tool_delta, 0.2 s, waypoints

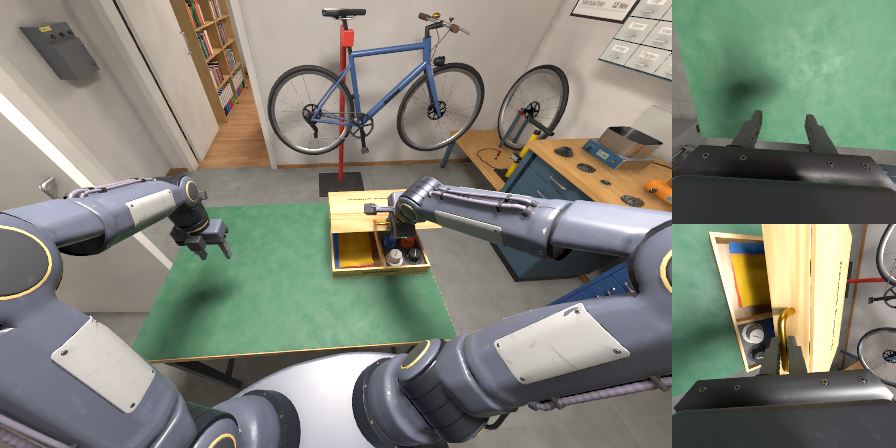R 159 484 437, -3 86 50, -6 -51 86, 10. L -336 524 356, -1 100 0, 100 1 6, 58. Base. Head -12 48. Camera 1597, 0 74 67, 100 0 0

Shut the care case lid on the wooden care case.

R499457524503499500498 L500501500498500500500 B500499500
